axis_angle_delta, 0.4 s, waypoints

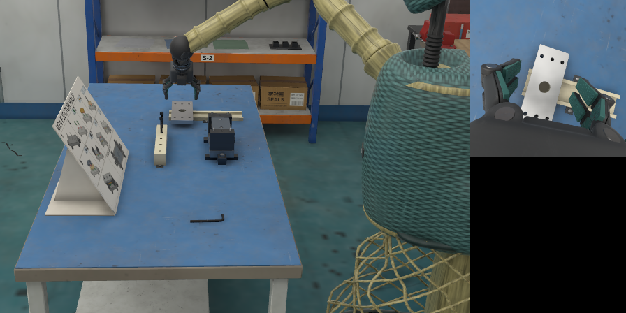R 857 -511 92, 11 -45 -88, -97 -24 0, 97. Base. Camera 320 1801 922, 13 -90 -42, -99 -16 3

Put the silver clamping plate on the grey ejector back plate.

position: -0.3 -0.4 -5.5; rotation: 0.14 0.29 -0.95 0.6
